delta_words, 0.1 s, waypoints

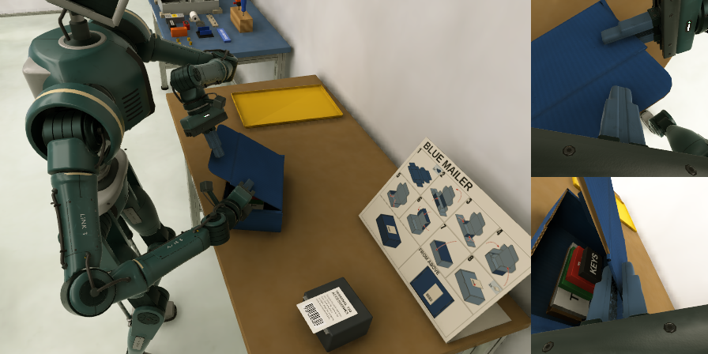R -14 779 856, 33 18 93, 50 -87 -1, 8. L -94 702 901, 40 87 -31, -73 9 -68, 0. Base. Camera 1763, 3 66 75, 100 -4 0

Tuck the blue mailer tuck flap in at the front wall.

R right 1 tipaway 1 close 8 L down 1 near 1 tipaway 0 open 1 B500500500
